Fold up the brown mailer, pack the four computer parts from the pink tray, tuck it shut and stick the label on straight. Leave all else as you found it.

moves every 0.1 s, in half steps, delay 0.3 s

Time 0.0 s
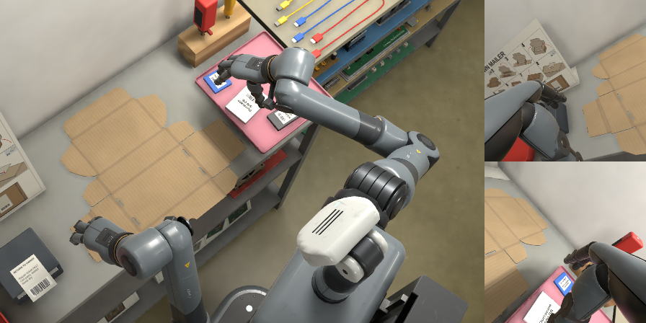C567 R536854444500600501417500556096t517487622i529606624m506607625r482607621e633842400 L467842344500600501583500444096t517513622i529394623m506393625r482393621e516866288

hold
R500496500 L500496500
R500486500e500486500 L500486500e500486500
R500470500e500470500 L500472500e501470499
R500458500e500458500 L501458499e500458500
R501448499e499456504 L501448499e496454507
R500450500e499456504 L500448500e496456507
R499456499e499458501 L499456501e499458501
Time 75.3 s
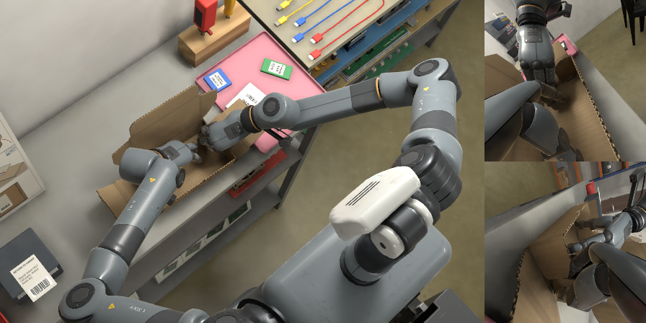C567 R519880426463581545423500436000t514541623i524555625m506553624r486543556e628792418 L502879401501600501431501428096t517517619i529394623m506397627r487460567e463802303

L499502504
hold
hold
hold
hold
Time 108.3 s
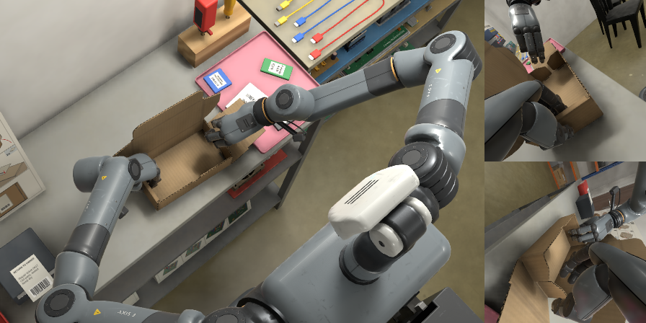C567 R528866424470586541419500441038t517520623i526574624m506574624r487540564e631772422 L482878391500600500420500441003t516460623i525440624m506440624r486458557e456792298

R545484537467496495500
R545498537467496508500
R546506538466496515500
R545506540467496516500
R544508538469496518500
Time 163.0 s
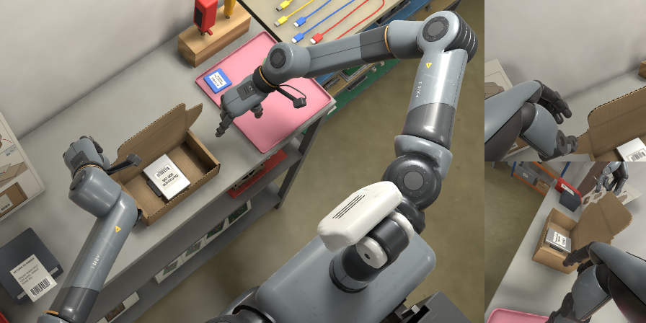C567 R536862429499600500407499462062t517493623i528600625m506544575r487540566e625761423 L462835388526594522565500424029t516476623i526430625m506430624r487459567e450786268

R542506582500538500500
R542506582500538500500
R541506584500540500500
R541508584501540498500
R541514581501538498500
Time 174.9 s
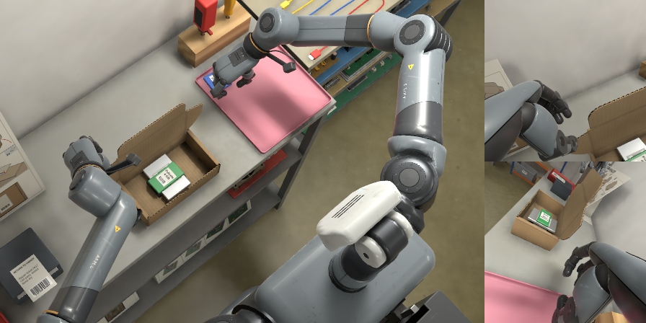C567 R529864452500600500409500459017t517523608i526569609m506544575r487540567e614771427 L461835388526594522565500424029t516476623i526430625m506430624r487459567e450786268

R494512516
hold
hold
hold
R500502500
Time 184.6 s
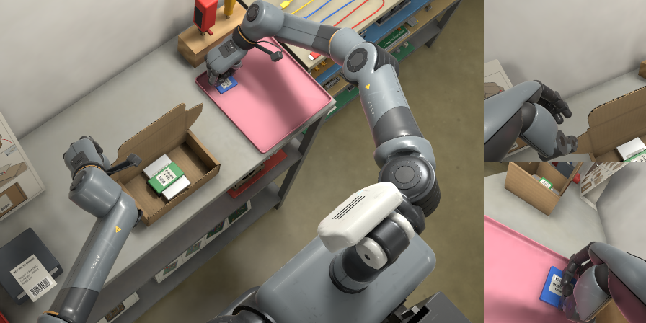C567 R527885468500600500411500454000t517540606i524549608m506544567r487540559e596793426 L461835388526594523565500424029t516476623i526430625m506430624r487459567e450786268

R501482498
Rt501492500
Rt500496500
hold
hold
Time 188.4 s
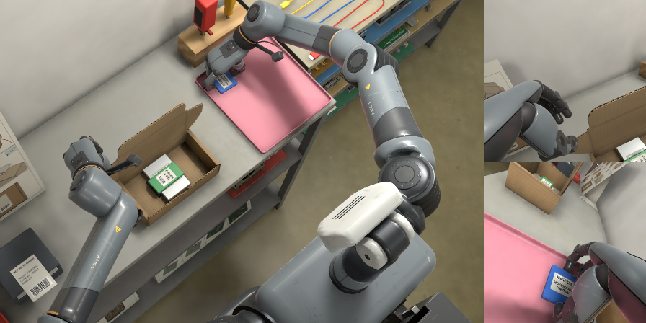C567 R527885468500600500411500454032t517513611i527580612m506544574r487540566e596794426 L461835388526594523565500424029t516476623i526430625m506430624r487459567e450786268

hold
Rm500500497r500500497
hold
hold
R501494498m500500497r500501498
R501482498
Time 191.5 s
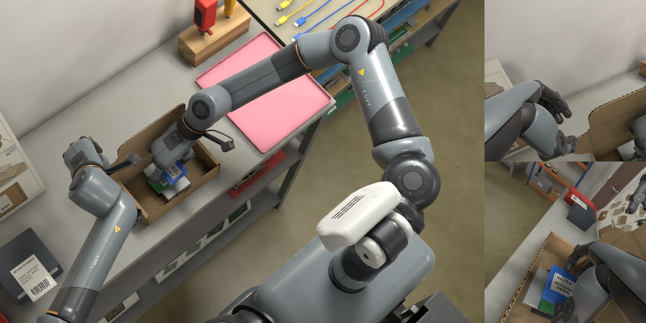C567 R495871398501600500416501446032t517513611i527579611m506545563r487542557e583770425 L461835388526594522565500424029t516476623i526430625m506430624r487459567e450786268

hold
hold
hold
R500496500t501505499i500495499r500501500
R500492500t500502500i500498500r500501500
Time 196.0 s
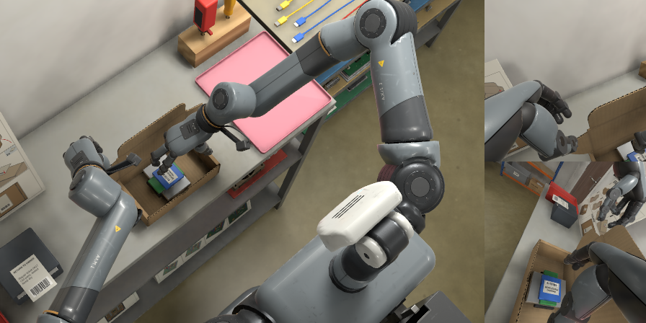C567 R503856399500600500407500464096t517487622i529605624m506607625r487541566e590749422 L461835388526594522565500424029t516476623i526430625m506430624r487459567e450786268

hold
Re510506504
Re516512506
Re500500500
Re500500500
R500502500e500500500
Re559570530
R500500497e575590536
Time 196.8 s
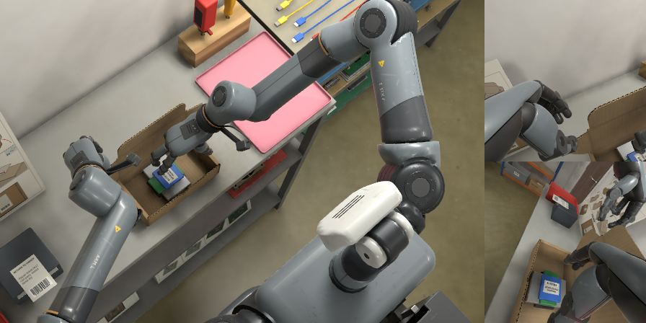C567 R503856399500600500407500464096t517487622i529605624m506607625r487541566e590749422 L461835388526594522565500424029t516476623i526430625m506430624r487459567e450786268

Re577602533
Re561592522
R511500499498500499500t500505502i500498501m500498500e545568510
R513486509497514500500t500510502i499492501m500492500e546538503
R525474517493528499500t500513502i499488501m500488500
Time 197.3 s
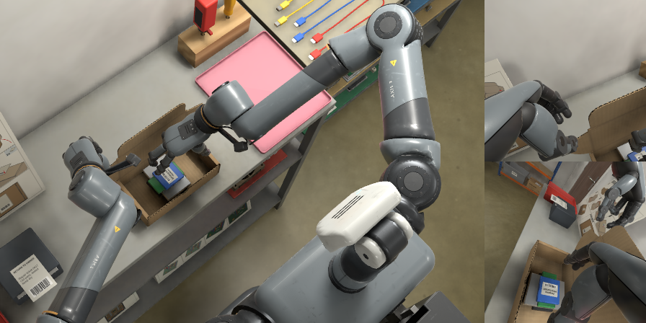C567 R503856398500600500406500465096t517487622i529605624m506607625r487541566e599762427 L461835388526594523565500424029t516476623i526430625m506430624r487459567e450786268

R531466522490534499500t500512500i499488500m500488500
R536466523489536501500t500510500i499489500m500488500
R537466524489536501500t500509500i499489500m500488500
R534466525490536499500t500512500i499489500m500488500
R533468523489536498500t500512500i499489500m500488500 L499500502
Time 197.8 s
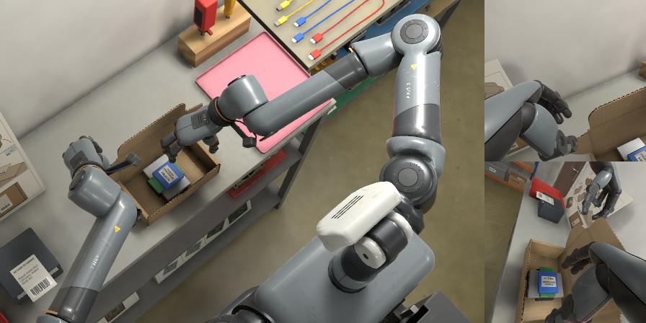C567 R509850402500600494401499485074t517502624i528592625m506594625r487541566e613770427 L461835388526594523565500424029t516476623i526430625m506430624r487459567e450786268

R528468522490534499500t500510500i499489500m500488500
R522474527490534499500t500509500i499493500m500489500
R512478532489536501500t500507500i499494500m500495500
R499484534489536504500t500503500m500496500
R490490536492536503500t500499500i500499500m500499500
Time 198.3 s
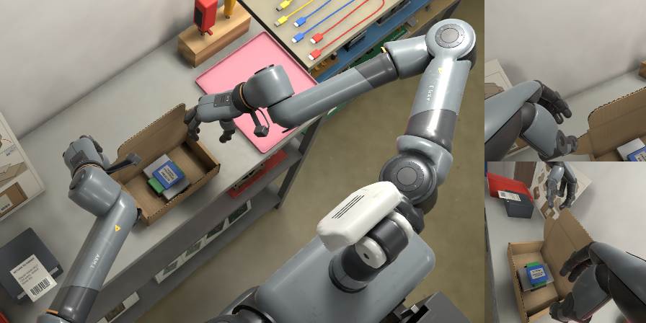C567 R517842408497599486401499515044t517516624i526576625m506577625r487541566e628767423 L461835389526594522565500424029t516476623i526430625m506430624r487459567e450787268

R485494538493536505500t500504499i500497499m500496499r500500499
R481494539492536506500t500502500i500499500m500499500r500499500
R483494538492536506500 L500500500
R481492539492536506500r500500501 L500500500500502500500
R483494538492536506500m500501500e489506506
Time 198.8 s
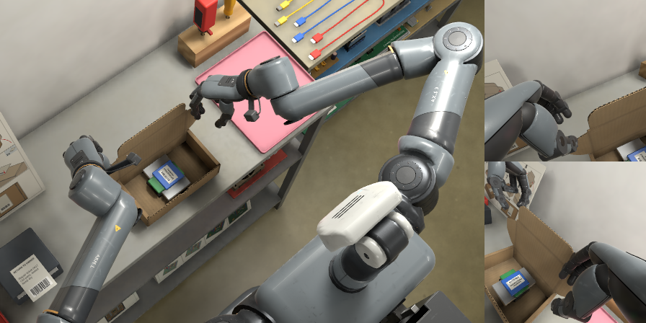C567 R516838419487597479414499550030t517523624i526570624m506569624r487541566e631767422 L461835389526594522565500424029t516476623i526430625m506430624r487459567e450787268

R483494538493534505500
R489498525495522503500
hold
hold
hold
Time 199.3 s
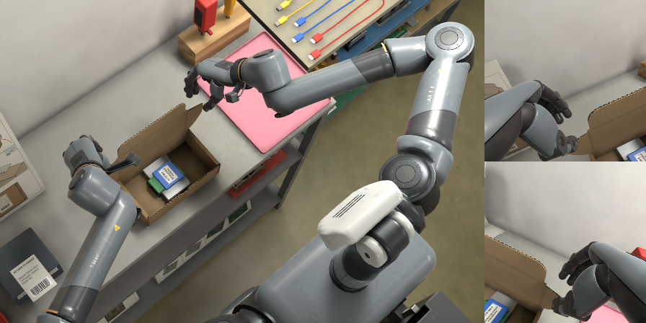C567 R510836429475594478434500575030t517523624i526570625m506570625r487540567e628770424 L461835389526594522565500424029t516476623i526430625m506430624r487459567e450786268

hold
hold
L499500502
hold
hold
R500498500
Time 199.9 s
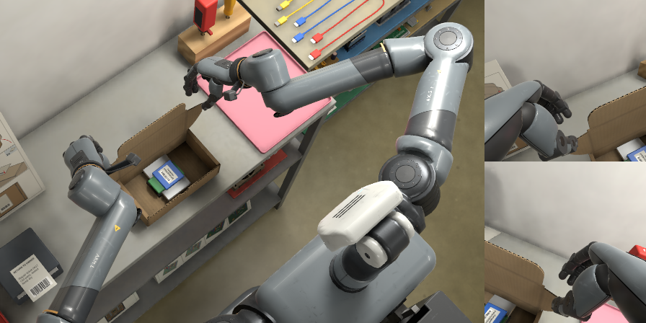C567 R510836429474594478435500576030t517523624i526570625m506570625r487540567e628771424 L461835389526594522565500424029t516476623i526430625m506430624r487459567e450786268

hold
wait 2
R498518499 L503520500
R498536499 L504540498
R497544497 L506548500
R496542499 L506546500
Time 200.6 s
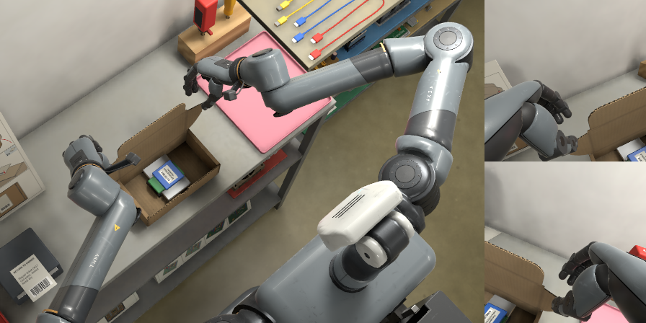C567 R510836429474594478435500576030t517523624i526570625m506570625r487540567e628770424 L461836389526594522565500424029t516476623i526430625m506430624r487459567e450786268

R496542499 L505546497500498500500
R497538497500498500500 L505542497
R500524497 L503526500
L503510500
R500500500
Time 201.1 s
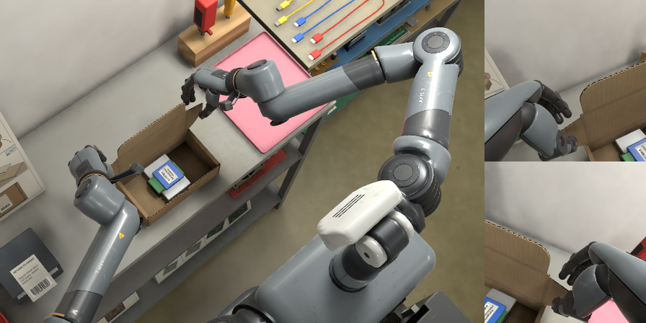C567 R509848429474594477435500576030t517523624i526570625m506570625r487540567e625777425 L462848389526594522565500424029t516476623i526430625m506430624r487459567e451793269

hold
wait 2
Rt500506500i499494500m500495500 Lt500496500i500505500m500505500
hold
Rt500506500i499494500m500495500 L500500500i500505500m500505500
Rt500506500i499493500m500495500 Lt500497500i500505500m500505500
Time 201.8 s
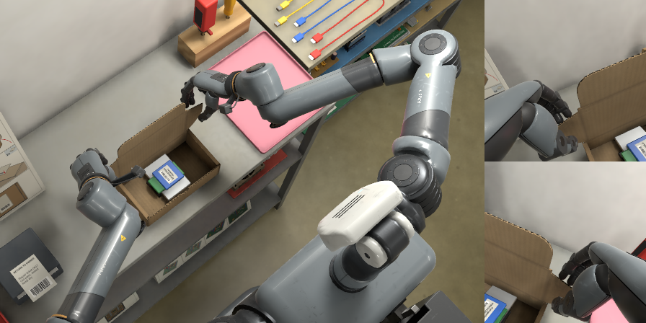C567 R509850429474594477434500575030t517523624i526570625m506570625r487540567e625779425 L463850389526594523566500424029t516476623i526430625m506430624r487459567e452795269

Rt500505500i499494500m500495500 Li500505500m500505500
Rt500506500i499493500m500495500 Lt500497500i500505500m500505500
Rt500506500i499493500m500495500 Lt500497500i499505500m500505500
Rt500506500i499493500m500495500 Lt500497500i499505500m500505500
Rt500506500i500495499m500495500 Lt500497501i499506500m500505500
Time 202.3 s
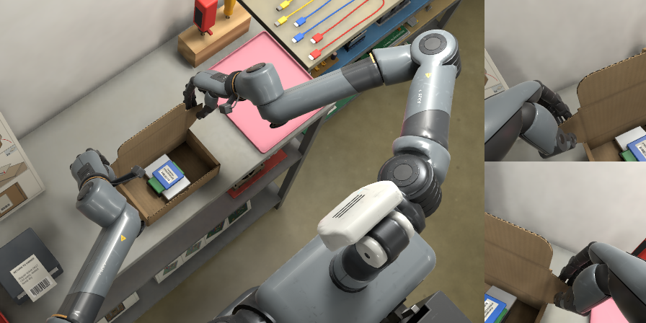C567 R509850429474594477434500575013t517532624i525560625m506562625r487540567e625779425 L463850389526594523566500424017t516471623i525438625m506438625r487459567e452795269

Ri500498499m500495500 Lt500497501i499506500m500505500
Rt500503499i500497499 Lt500496500m500505500
Rt500507497i499493498m500499498r500500499 Lt500494500
Rt501511496i499490497m500497497r500500497 Lt500494500
Rt501514495i499490497m500496497 Lt501497499i500503499
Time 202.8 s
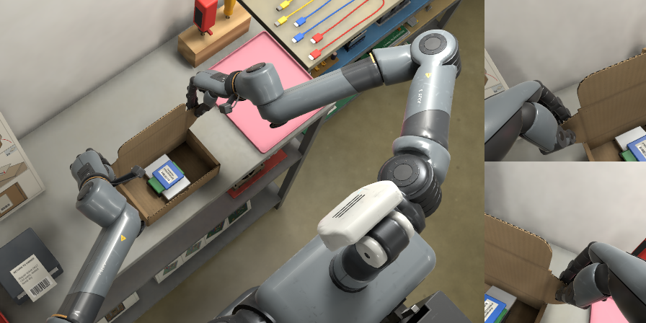C567 R509850429474594477434500576000t517538625i524554626m506555625r487540567e625779425 L463850389526594523566500424005t516467624i524446625m506445625r487459567e452795269

Rr500500497 Lt501493497i500505498m500504498r500500498
Rr500500497 Lt502489496i499507498m500506497r500500497
Rr500500497 Lt501488496i499507498
Rr500500497 Lt501487496m500506497r500500497
Lr500500497
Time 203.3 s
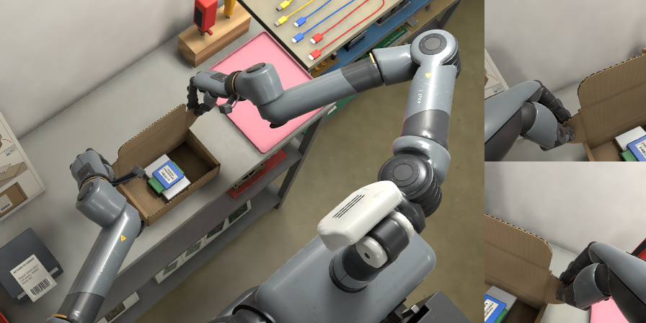C567 R509850429474594477434500576000t516539624i524553626m506554624r487540564e625779425 L463850389526594523565500424000t517464624i524448625m506447625r487459567e452795269

Rr500500497 Lr500500497
Lr500500497
R503500497503508500500 L503500497500492500500
R505500491504522501500t502514496m500497499r500501498 L508500494500478503500r500500497
R509502487504534501500e493514502 L511502491502468504500
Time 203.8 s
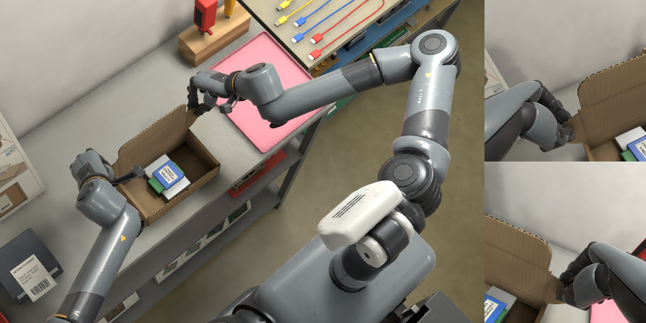C567 R509850429474594477434500576000t516539624i524553626m506554624r487540560e625779425 L463850389526594523566500424000t516464624i524449625m506448625r487459562e452795269

R508502485503536503500e487516502 L514502491502464504500e505528510
R506502484503536503500t503514495m500496498r500502499 L515502492502462504500t503488496r500499498e505526515
R505502486504536501500 L514502493503462503500
R505502486504538501500 L517504493503464503500
R505502483502536501500 L518504495503464503500m500508496r500499499
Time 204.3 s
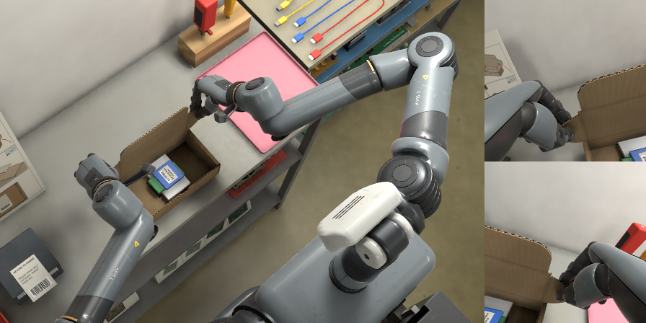C567 R510850427469594486452497588000t516539624i524552625m506555624r487541557e624782425 L464850387518594528580503440000t516464624i524450625m506448625r487459558e453800269

R504504480497536503500m500493497 L518504495503464497500
R502504480493536505500 L520506496504464493500
R502506480492534506500 L521506497504464490500e512530529
R500506479489534506500 L521506497505466488500e512528529
R501508477489534506500 L521508497505466488500e515532529
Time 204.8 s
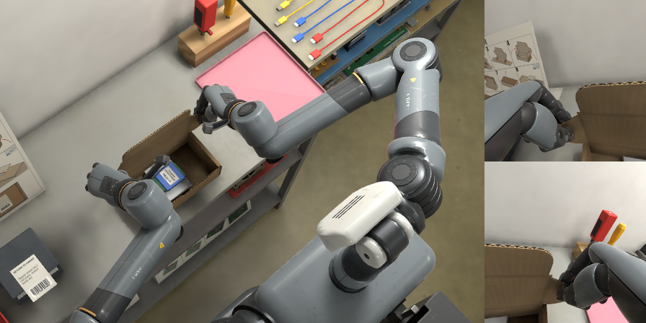C567 R512850424465594499485495599000t516539624i524552625m506557625r486543556e618789426 L467851385506593535595505470000t516463623i524450625m506447625r486458556e455809275

R499508477489534506500 L521508497505464488500e519534530
R499508477488532508500 L520510499508466488500i499508497
R499510480487530515500 L520510499512470486500
R499512480487530518500e494524495 L521512497516472485500
R497512479487528521500e495530490 L520512499517472483500
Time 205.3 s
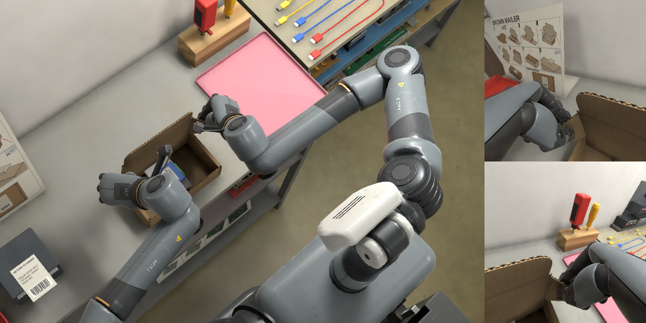C567 R514851420459591505518503598000t516539624i524553626m506555624r486543556e612796425 L471851383502591541600497503000t517463623i524448625m506448625r486458556e459816281

R496512480487528521500t504514495i499490496m500496498e502548483 L518514500517472483500m500505498
R496514480486526519500e503560476 L520514499517472483500
R497518479491522519500e507564471 L521518497521476489500
R501522477500516521500e515566465 L525524493521484497500e537540479
R505530476510510525500e527572454 L526532488523492507500e543544463
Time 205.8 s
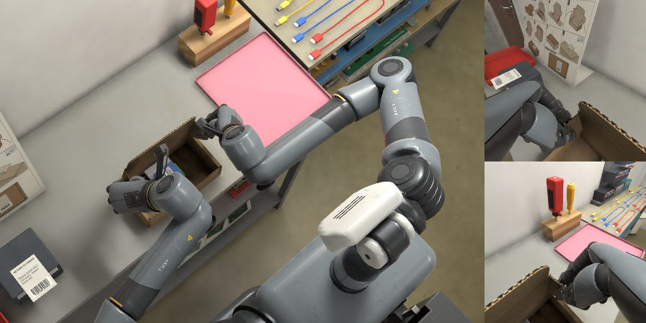C567 R514852416446584508543518588000t517539624i524554626m506554624r486543556e611804423 L474852382500584554594482529000t517464624i524447626m506449624r486458556e465825282

R510536477519504524500e536576444 L526538486525498514500e544538450
R511540478524500524500m500497499e544574435 L523542483525502520500e543530445
R510542480527498524500e547570425 L522544484526504522500e543526445
R506532484521496518500e540554434 L518536489520504517500t500488496e534518458
R501518490 L511522496510504506500
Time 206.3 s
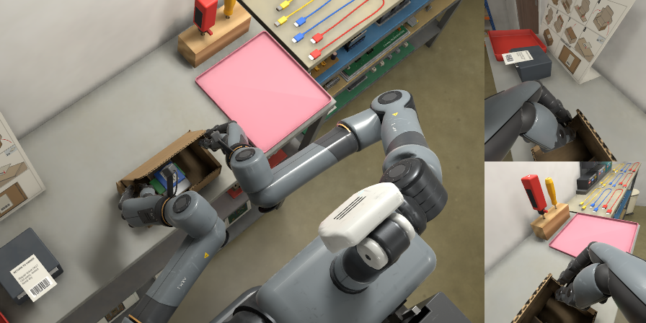C567 R516856411432570521551524583000t517538624i524554626m506554624r486543556e617822412 L478857379488570570589476539000t518464624i524446626m506448625r486458556e474834275

hold
R494504498499498502500
hold
hold
Rt501507498i499494498m500498499
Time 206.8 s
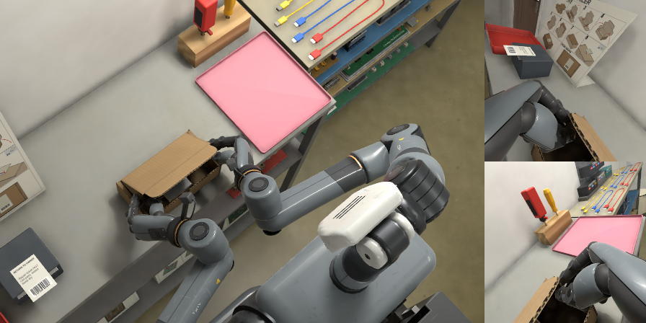C567 R519862409424558531548517586000t517538624i524555626m506555624r486543556e625832400 L481862377480557580592483535000t517464623i524446626m506448625r486458556e481838266

Rt500499500i500499500m500499500
Ri500501500m500501500
Rt500499500i500502500m500502500
Rt500498500i500502500m500503500
Rt500497500i500503500m500503500
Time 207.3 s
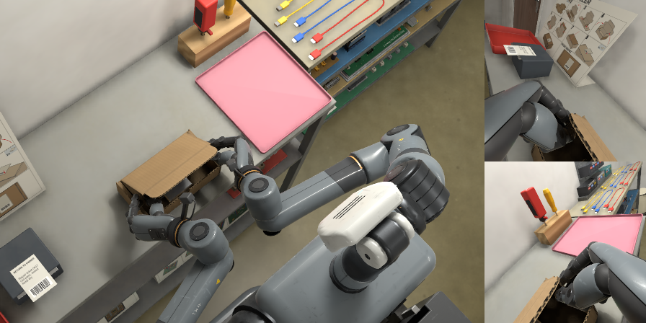C567 R519862409424557531548517586001t517538624i524556626m506555624r486543556e625833400 L481862376480557580592483535000t517464623i524446626m506448625r486458556e481838266

Rt500492500i501510500m500509500r500498504
Ri501507497m500511499r500497506
Ri501509497m500510500r500498507 Lt500489497i499511496
Rt500498499i500502498m500502500r500499506
Ri500500501m500497500r500500504
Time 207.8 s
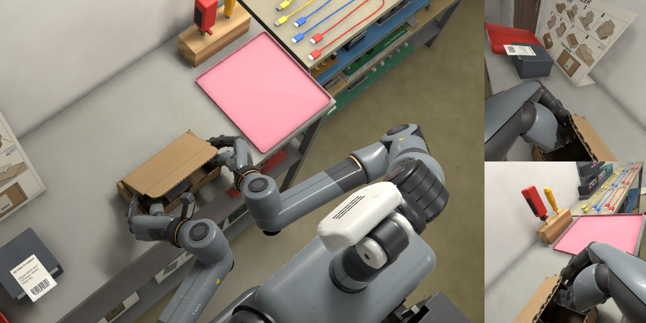C567 R518862408424557530547518586014t517532624i525564626m506562624r487542558e625833400 L481862377480557580592482535000t517464623i524447626m506448625r486458556e481838266

Ri500497501r500500503
Rm500498500
hold
hold
hold
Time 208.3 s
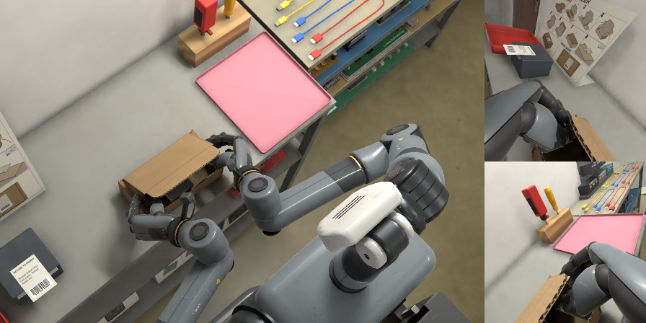C567 R518862408424557530547518586020t517529623i525566625m506565624r487540566e625833400 L481862377481557580592482535000t516465624i524447626m506448625r486458556e481838266

R511488488e512510484
R528466466e530526454
R549456466e551526439
R563460489e573508441
R572470515e587488446
R576478535e597476441
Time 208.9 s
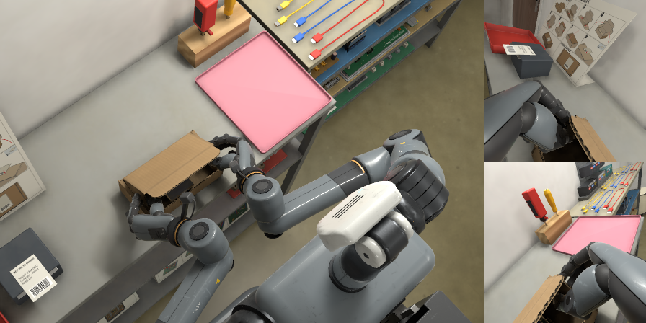C567 R521859405424558530547518586020t517529623i525566625m506565624r487540566e628835396 L481862377481557580592482535000t516465624i524448625m506448625r486458556e481838266

R559486533e576476450
R528494517e535486475
hold
R497500500
hold
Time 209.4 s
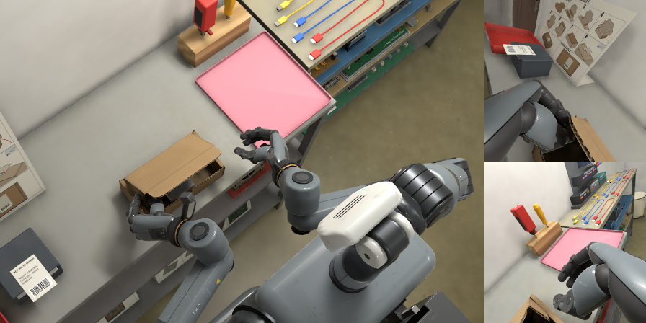C567 R539851408424558529547518587020t517528623i525565625m506565624r487540566e649832381 L481862377481557580592482535000t516465624i524448625m506448625r486458556e481838266

R500496503500496494500t500493500i501506500m500506500e500504494 L502504501499500502500
R501492508500486482500t500488500i501512500m500512500e501508487 L503504503497496503500e516514509
R501486511502480473500t500483500i502516500m500516500e498510485 L506504502496492505500e528520511
R501484511502478470500t500482500i502518500m500518500e492514482 L506504502496492505500e529520512
R499484513502476470500t500482500i502518500m500518500e476540442 L506504502496492505500
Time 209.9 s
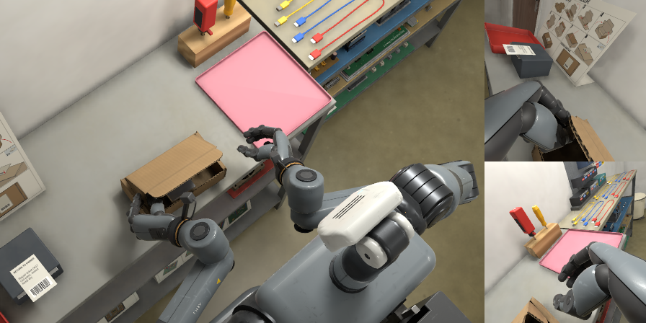C567 R539851409424558530547517587020t517528623i525565625m506565624r487540566e650832380 L481862377481557580592482535000t516465624i524449625m506448625r486458556e481838266

R499484513504476471500t500485501i501514500m500518500e457562404 L504504501496492505500e528520514
R501484511504478471500t500485500i501516499m500518500e441560403 L504504501495492506500
R501484511505478470500t500486498i501512499m500514500e438544435 L506504500495492506500e531518514
R498486511504478469500i501508499e445528478 L506504502496492505500
R498488511502478470500i500504499e457516518 L506504502496492505500e531516514
